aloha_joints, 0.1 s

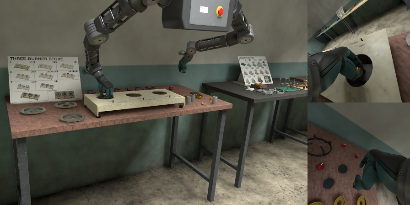R joints 7 64 -37 108 19 -57 71, 479 -397 176, -1 0 -100, 93 -38 -1, 16, tips 17 25 106, 17 69 107, 6 43 75, -10 41 66. L joints 50 29 -85 52 98 -83 -138, 446 242 60, 1 0 -100, 91 42 1, 5, tips 16 -38 123, 25 -58 125, 6 -58 125, -10 -43 55. Torso joints 587. Base. Camera -932 943 490, 76 -59 -27, -60 -80 6
[0.879, 0.506, -1.483, 0.902, 1.714, -1.451, -2.416, 0.05, 0.016, -0.038, 0.123, 0.025, -0.058, 0.125, 0.006, -0.058, 0.125, -0.010, -0.043, 0.055, 0.124, 1.118, -0.638, 1.881, 0.340, -0.986, 1.237, 0.16, 0.017, 0.025, 0.106, 0.017, 0.069, 0.107, 0.006, 0.043, 0.075, -0.010, 0.041, 0.066, 0.587, 0.000, 0.000, 0.000]

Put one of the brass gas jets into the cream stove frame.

[0.895, 0.463, -1.516, 0.870, 1.664, -1.501, -2.516, 0.00, 0.016, -0.050, 0.119, 0.022, -0.049, 0.122, 0.006, -0.051, 0.121, -0.010, -0.043, 0.055, 0.123, 1.119, -0.637, 1.881, 0.342, -0.985, 1.237, 0.16, 0.017, 0.026, 0.106, 0.017, 0.069, 0.107, 0.006, 0.043, 0.074, -0.010, 0.041, 0.066, 0.587, 0.000, 0.000, 0.000]
